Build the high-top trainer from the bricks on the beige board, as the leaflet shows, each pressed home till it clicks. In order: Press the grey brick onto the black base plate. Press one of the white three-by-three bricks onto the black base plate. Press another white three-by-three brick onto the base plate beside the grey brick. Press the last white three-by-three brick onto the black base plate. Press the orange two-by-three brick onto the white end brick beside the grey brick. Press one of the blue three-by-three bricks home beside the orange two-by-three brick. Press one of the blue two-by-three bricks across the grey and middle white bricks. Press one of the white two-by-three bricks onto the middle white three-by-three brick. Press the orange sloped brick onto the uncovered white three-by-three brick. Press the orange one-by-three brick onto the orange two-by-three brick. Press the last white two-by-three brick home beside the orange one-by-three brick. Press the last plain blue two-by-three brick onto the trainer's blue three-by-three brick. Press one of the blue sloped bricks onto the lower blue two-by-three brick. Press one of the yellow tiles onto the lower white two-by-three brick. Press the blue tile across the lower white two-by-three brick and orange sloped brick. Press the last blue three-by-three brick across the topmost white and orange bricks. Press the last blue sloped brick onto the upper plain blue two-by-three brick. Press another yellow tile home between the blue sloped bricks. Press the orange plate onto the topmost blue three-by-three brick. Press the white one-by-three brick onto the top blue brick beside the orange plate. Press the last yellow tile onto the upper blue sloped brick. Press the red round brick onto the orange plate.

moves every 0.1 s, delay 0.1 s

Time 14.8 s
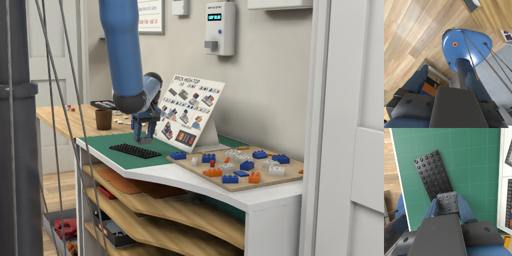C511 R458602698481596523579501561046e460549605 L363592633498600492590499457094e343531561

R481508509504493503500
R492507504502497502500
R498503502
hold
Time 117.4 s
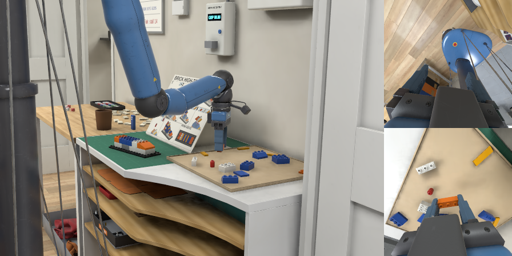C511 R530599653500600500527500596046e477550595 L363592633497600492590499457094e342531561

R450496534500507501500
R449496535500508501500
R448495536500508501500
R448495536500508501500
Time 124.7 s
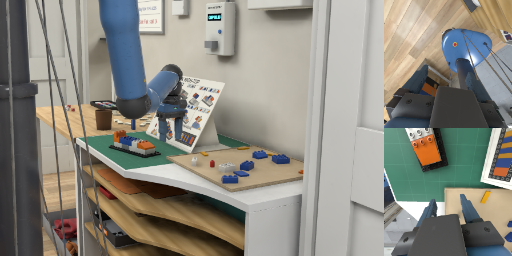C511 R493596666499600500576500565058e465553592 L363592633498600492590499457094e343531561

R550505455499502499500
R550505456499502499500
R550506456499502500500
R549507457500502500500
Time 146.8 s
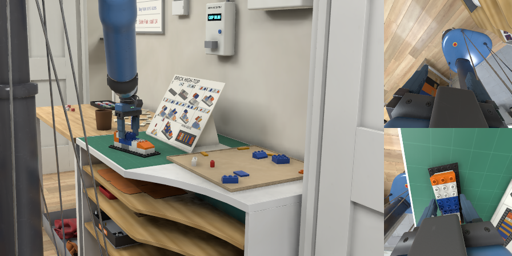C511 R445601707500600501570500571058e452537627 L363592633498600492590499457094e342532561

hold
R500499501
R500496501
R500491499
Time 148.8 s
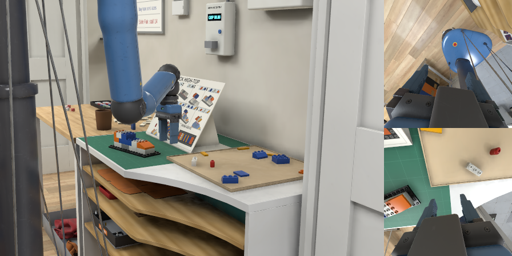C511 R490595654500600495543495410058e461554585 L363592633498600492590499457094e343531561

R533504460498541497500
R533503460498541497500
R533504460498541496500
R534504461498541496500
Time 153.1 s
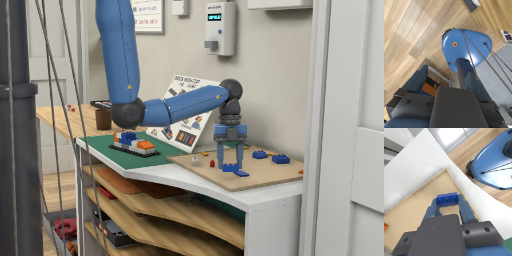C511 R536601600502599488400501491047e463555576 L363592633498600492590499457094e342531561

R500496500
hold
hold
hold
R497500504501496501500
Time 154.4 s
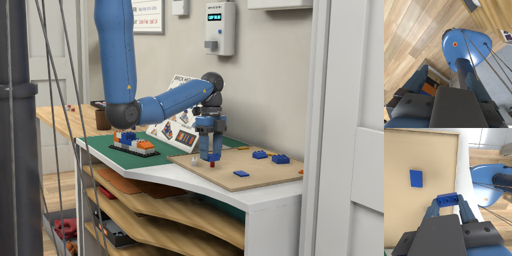C511 R519598621500600492438494422047e459555575 L363592633498600492590499457094e342531561

R469497539504459505500
R469497538504459504500
R469497538504458503500
R470497539504458503500
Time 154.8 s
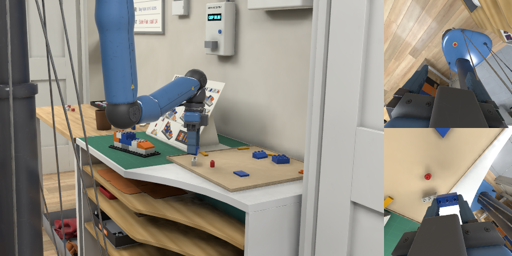C511 R505597638498600496496495400047e460555578 L363592633498600492590499457094e342531561

R469497539504459503500
R469497539504459503500
R470497539505459502500
R469497539505458502500
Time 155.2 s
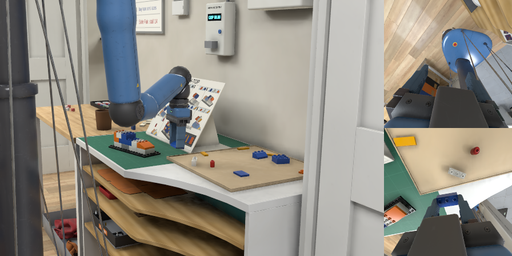C511 R491596654496600499556501417047e461554585 L363592633498600492590499457094e342531561

R469497538505458501500
R470497538505459501500
R469497539505459501500
R469497539506459500500
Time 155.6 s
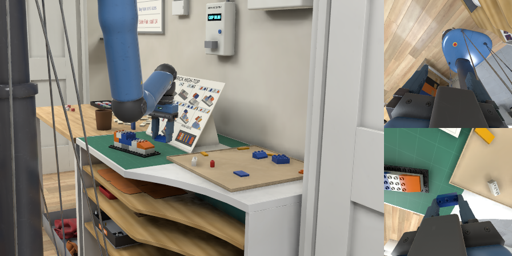C511 R477595671494600502594507467047e461552595 L363592633498600492590499457094e342531561

R470497538506459499500
R470496538506459499500
R470497537506460499500
R472500534505463499500
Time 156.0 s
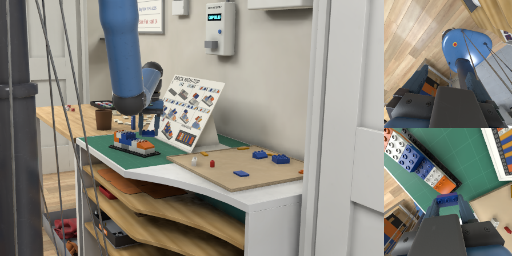C511 R463594688492599507595506530047e459549607 L363592633498600492590499457094e342531561

R475503530505467499500
R482507523504475499500
R488510515503484499500
R495510507502492500500
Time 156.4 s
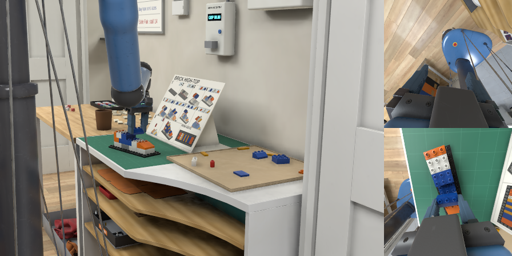C511 R454595699491599508575502566047e457545614 L363592633498600492590499457094e342531561

R499508501
R500504499
hold
R500500500
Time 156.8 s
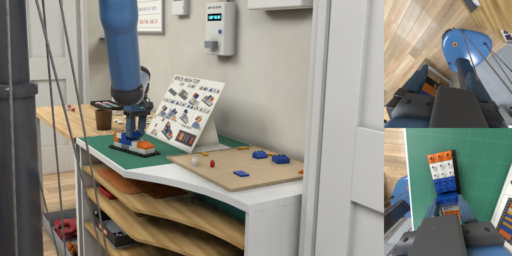C511 R452599700490599509570500571047e457545615 L363592633498600492590499457094e342531561

hold
hold
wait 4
R498501503500500499500
R496503505499500498500
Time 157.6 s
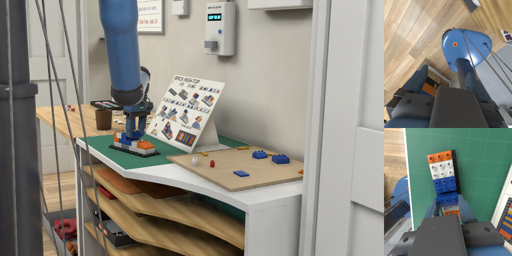C511 R452599700490599509570500571047e457545615 L363592633498600492590499457094e342531561

R497503504
R499503502
R500503500
R500503499
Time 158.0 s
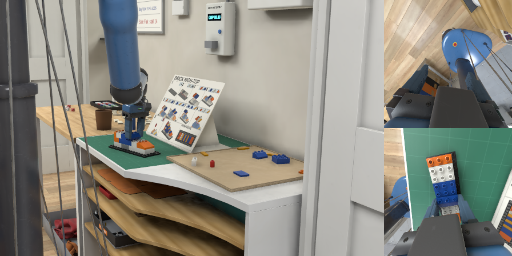C511 R451600702492599508570500571047e456544617 L363592633498600492590499457094e342531561

hold
hold
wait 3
R500504500
R500506500
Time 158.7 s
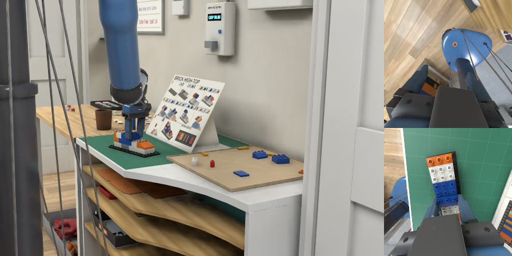C511 R451601702492599509570500571047e456544617 L363592633498600492590499457094e342531561

R500509500
R500511500
R500512500499500499500
R500512500
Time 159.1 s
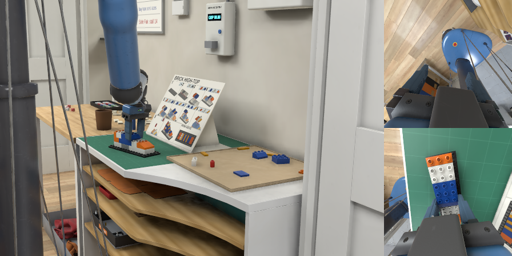C511 R451602702492599509570499571047e456544617 L363592633498600492590499457094e342531561

hold
R500513499
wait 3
R500506499
R500501499500500500511
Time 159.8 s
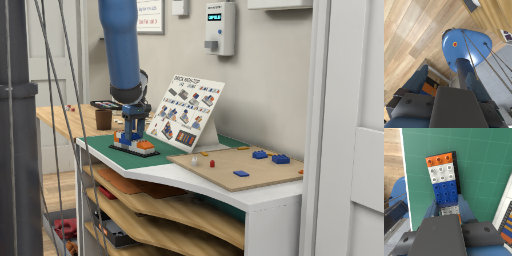C511 R451602702492599509570499571047e456544617 L363592632498600492590499457094e342531561

R500500499
hold
hold
R500498500
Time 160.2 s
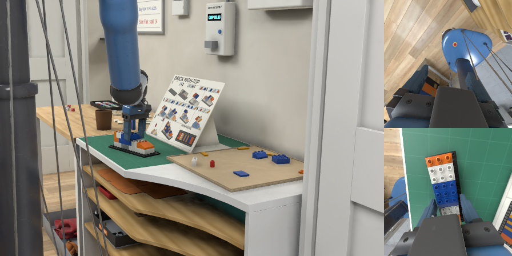C511 R451602702492599509570500571058e456544616 L363592633498600492590499457094e342532561

R500496500
R501492500
R506487498
R514483495500502499500
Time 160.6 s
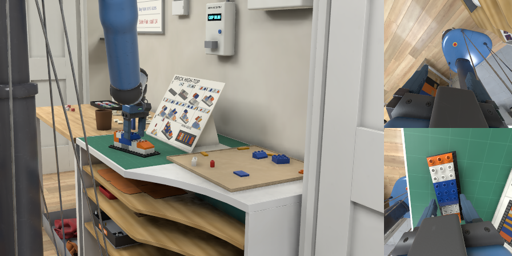C511 R452599701492599509570499571058e457544616 L363592633498600492590499457094e342531561

R526483489500503499500
R537485484501504499503
R547488480502505498500
R554490478502506497500
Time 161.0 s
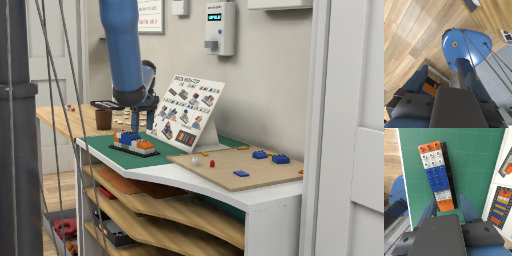C511 R465592696494599511574497567058e461547610 L363592633498600492590498457094e343531561

R557491477501507497500
R557491477501507498500
R556491478502506498500
R557492478501506498500
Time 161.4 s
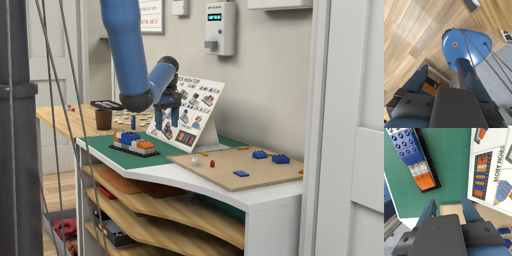C511 R487588688498599513579493561061e466549605 L363592633498600492590499457094e343531561

R558491482499508498500
R559491488498509499500
R559492494495510500500
R558492499493510501500
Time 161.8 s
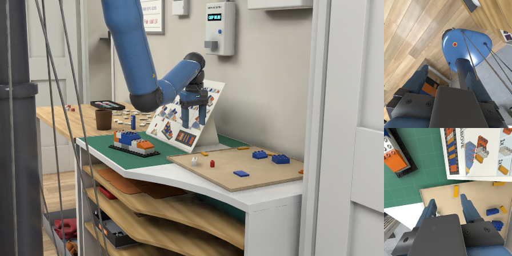C511 R512584680501599513586492551061e474547605 L363592633498600492590499457094e343531561

R554492502493510501500
R546493503494509501500
R532494502495507501500
R519496501497504500500
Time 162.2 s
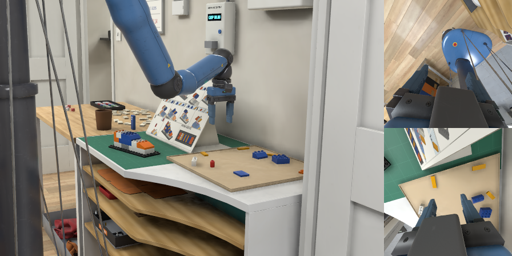C511 R538581681500600502593499537061e491536618 L363592633498600492590499457094e342531561

R509498501
hold
hold
hold
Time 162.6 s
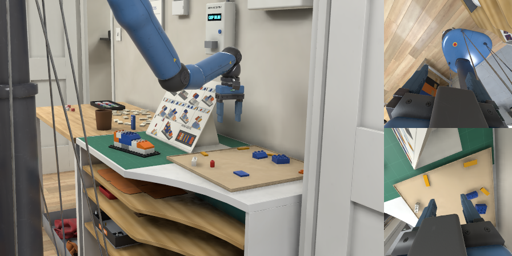C511 R541580681500600501594500535061e492534619 L363592633498600492590499457094e342531561

B500499501
B503491507
B508477516
B512465523
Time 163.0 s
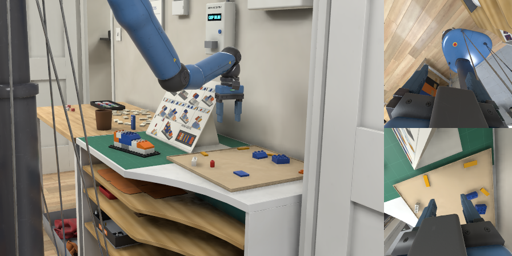C511 R541580682500600501593499536061e493534619 L363592633498600492590498457094e344531560

B513461525
B511467522
B506481513
hold
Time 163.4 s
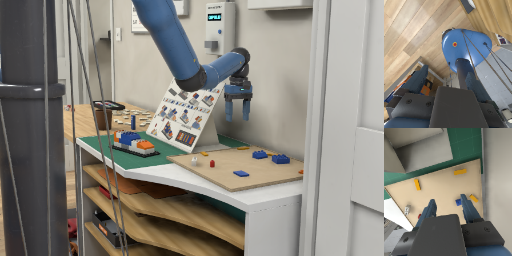C511 R551581690500600501591500543061e506534624 L378592628498600492593499464094e361531555

hold
hold
hold
hold
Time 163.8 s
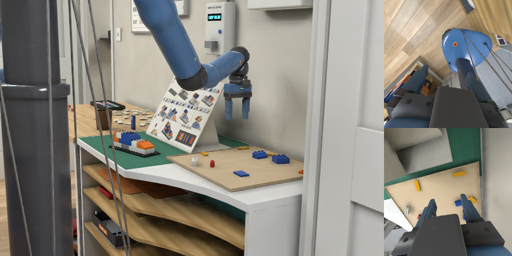C511 R548579691501600501590499543061e507534625 L375593628499600491593498464094e362531554

hold
hold
hold
hold
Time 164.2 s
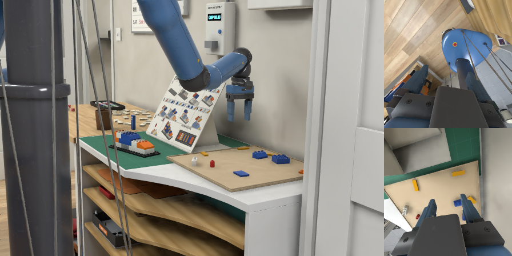C511 R551581691500600501590500543061e507534625 L378592628498600491593499464094e363531554

hold
R501503500 L501502500
R502510500e500509500 L502508500e500509500
R501518500e500518500 L501517500e499518500
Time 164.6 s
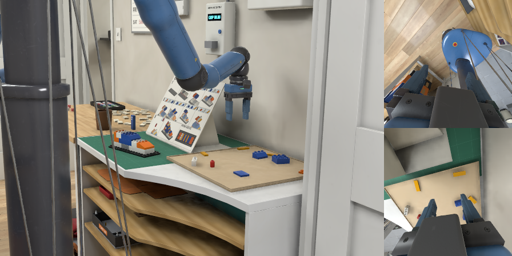C511 R550581691500600501590499543061e507534625 L377593628498600491593498464094e363531554

R500523500e500522500 L500523500e499522500
R499524500e500521499 L499525500e500521500
R499523500e500521499 L499523500e501520500
R500521500e500520500 L500521500e500520500
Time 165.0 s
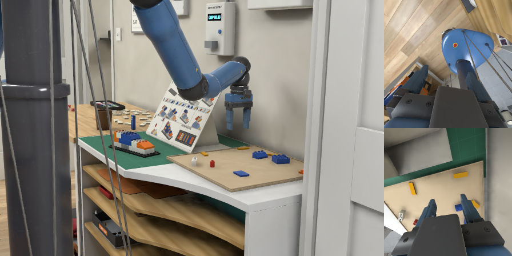C511 R550590691500600501590500543061e507543624 L377602628498600491593499464094e363540554

R501519500e500520500 L500519500e500520500
R501517500e500520500 L500517500e500520500
R500511500e500518501 L500512500e500519500
hold
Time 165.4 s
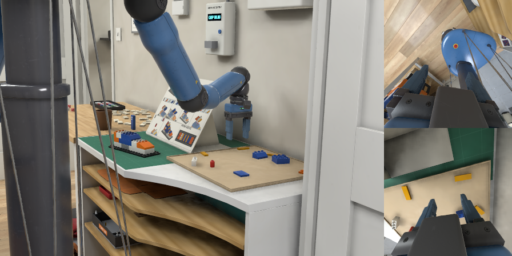C511 R550600691500600501590500543061e507554625 L377612628498600491593499464094e363551554

hold
hold
hold
hold
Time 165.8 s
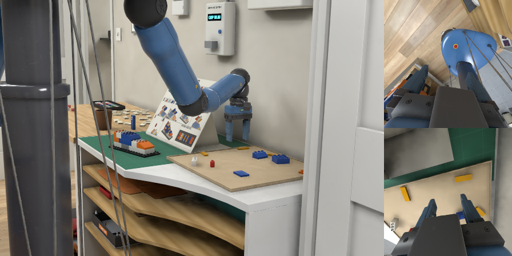C511 R550600691500600501590500543061e507554625 L377612628498600491593499464094e363551554

R503501504
R507501510
R512502517
R516503522
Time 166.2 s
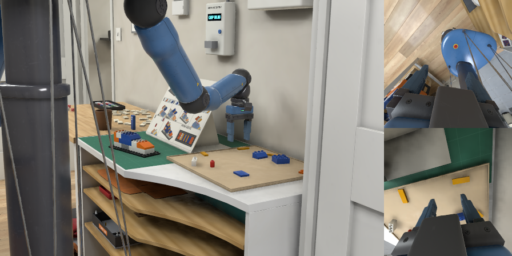C511 R553601695500600500590500543061e510550629 L377612628498600492593499464094e363551554

R516505522
R513506517500500500500
R507506510
R503505504
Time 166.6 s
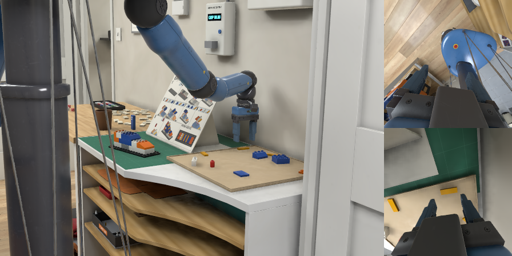C511 R559604703500600500590500543061e515540636 L377612628498600491593499464094e363551554

hold
hold
hold
hold
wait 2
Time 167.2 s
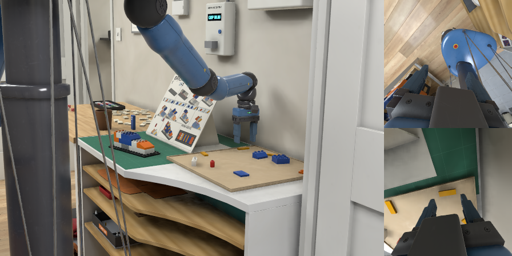C511 R559604703500600500590500543061e515539636 L377612628498600491593499464094e363551554

hold
R501500499
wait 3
R500503501499501500500
R499507501
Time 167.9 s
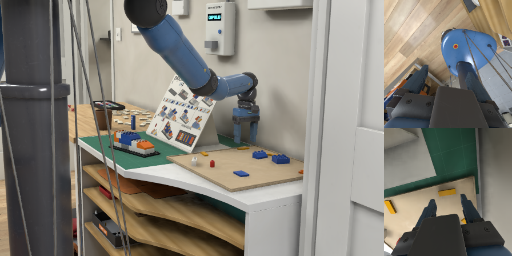C511 R559605703500600500590500543061e515539637 L377612628498600491593499464094e363551554

R499512501
R500515501
R500512500
R500508500
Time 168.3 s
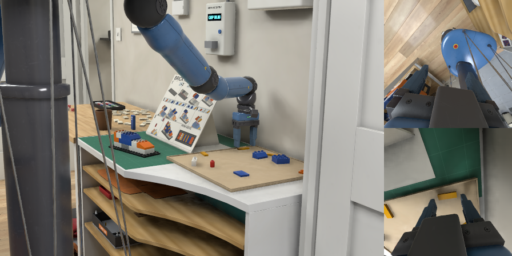C511 R559610703500600499591501542061e516537638 L377612628498600491593499464094e363551554

R500504500
hold
hold
R500500500500501500497
R500500500500501500496
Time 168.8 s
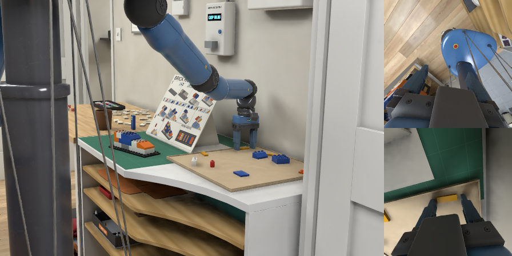C511 R559612703500600499591500542061e516536638 L377612628498600491593499464094e363551554

hold
hold
R500500499500499500497
hold
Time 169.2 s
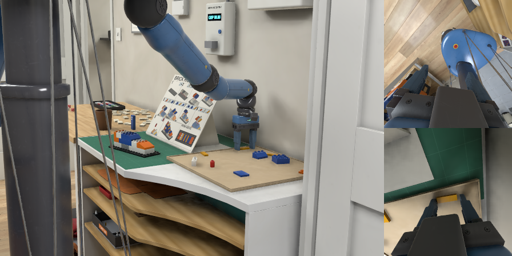C511 R559612703500600499591500542053e516536638 L377612628498600491593499464094e363551554

R500500500500500500497
hold
R500499500500500500497
hold
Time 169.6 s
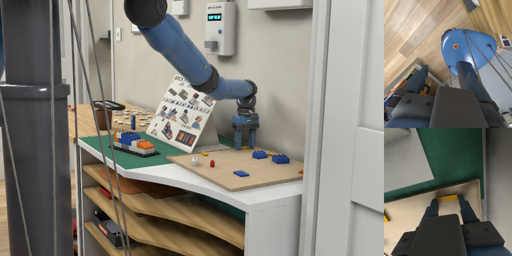C511 R559612703500600499591500542047e516536638 L377612628498600491593499464094e363551554

R500500500500500500497
hold
hold
R500497500500500500496
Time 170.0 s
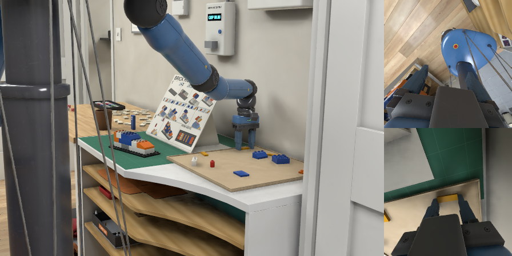C511 R559611703500600499591500542047e516536638 L377612628498600491593499464094e363551554

R500494500500500500509
R499488500
R499483499
R500481499
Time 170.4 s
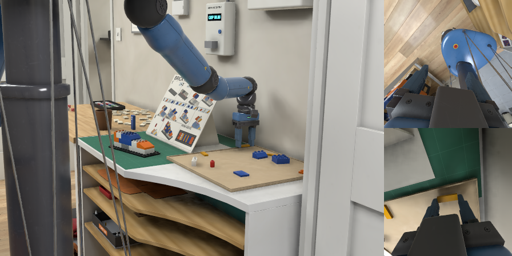C511 R559607703500600500591500542047e515538637 L377612628498600491593499464094e363551554

R500482500
R500487500
R500492500
hold
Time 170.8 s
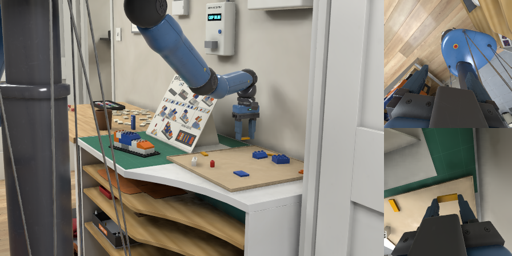C511 R559601703500600499591500542047e515539637 L377612628498600491593499464094e363551554

hold
hold
R494499497502500500490
R485499492503500500500
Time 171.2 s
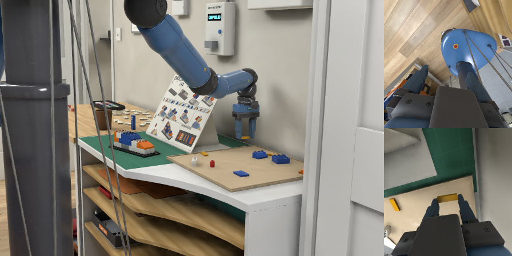C511 R559600703500600500591500542047e515539637 L377612628498600491593499464094e363551554

R474501485505499500500
R465500480506498500500
R456500475508498500500
R450500472509497501500
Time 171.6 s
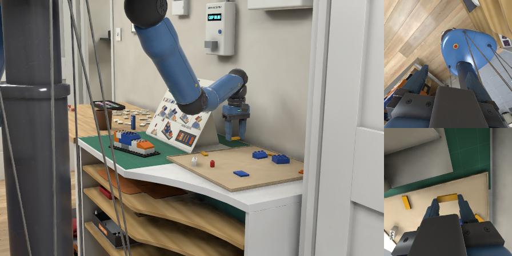C511 R546600696500600509590496544047e507553626 L377612628498600491593499464094e363551554

R445501469509497501500
R441501469508496501500
R440501475504494502500
R440502485499493503500
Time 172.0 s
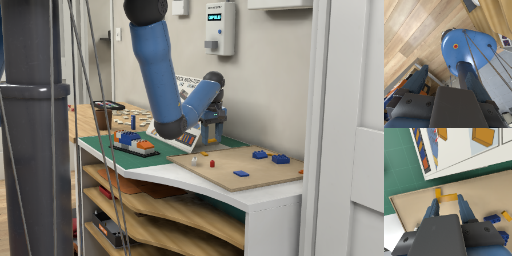C511 R519600682498598521587491549047e488570602 L377612628498600491593499464094e363551554

R443503501494492503500
R448502518489491501500
R457500531488492499500
R465498537490494497500
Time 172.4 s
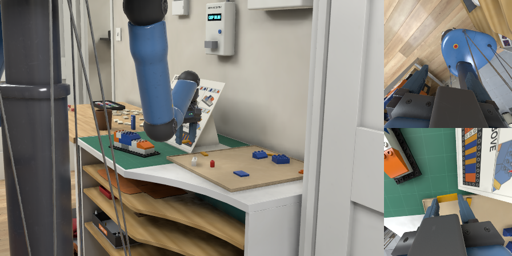C511 R499601685495599510581498558047e483570604 L377612628498600492593499464094e363551554

R475498532493496496500
R485498522496497497500
R492498511498498499500
R497499504
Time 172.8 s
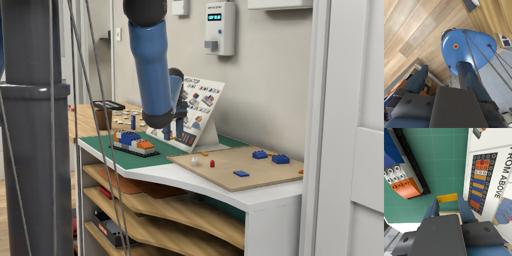C511 R489600697500600499578501563047e480563621 L377612628498600491593499464094e363551554

hold
hold
hold
R500497500 L500497500
R500490500e500491500 L500491500e500491500
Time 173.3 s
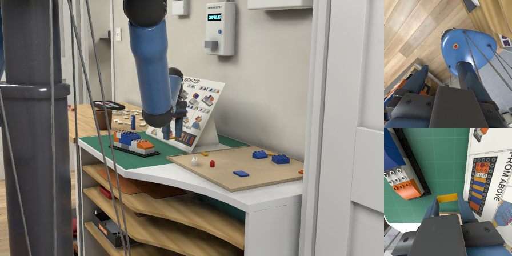C511 R489600697500600499577501563047e480563621 L377612628498600491593499464094e363551554

R500482500e500482500 L500483500e500482500
R500476500e500478500 L500477500e500478500
R500475499e500479501 L500474499e500479500
R500476500e500479501 L500476500e500480500
